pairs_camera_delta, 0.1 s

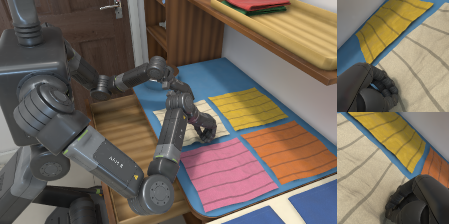R 128 93 1014, 2 80 61, 89 -29 34, 0, tips 16 49 123, 21 59 125, 4 47 126, -12 47 122, -28 50 109. L 61 -26 1173, 1 79 61, -98 12 -14, 0, tips 16 -55 121, 21 -68 124, 4 -69 124, -12 -64 121, -28 -67 110. Base. Camera 1470, -3 -79 -61

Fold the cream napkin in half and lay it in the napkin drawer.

R: position x=-1 y=+3 z=+1 rotation rx=-0.1 ry=-0.1 rz=+0.2 grip=+1 thumb thumb_x=+0 thumb_y=+7 thumb_z=-2 index index_x=+0 index_y=-4 index_z=-1 middle middle_x=+0 middle_y=-3 middle_z=-2 ring ring_x=+0 ring_y=+0 ring_z=+0 little little_x=+0 little_y=+0 little_z=+0 | L: position x=-2 y=+2 z=+1 rotation rx=+0.0 ry=-0.2 rz=+0.4 thumb thumb_x=-1 thumb_y=+3 thumb_z=+2 index index_x=+0 index_y=+1 index_z=+0 middle middle_x=+0 middle_y=+2 middle_z=+0 ring ring_x=+0 ring_y=+2 ring_z=+0 little little_x=+0 little_y=+3 little_z=+0 | base forward=+0 left=+0 turn_left=+0.0
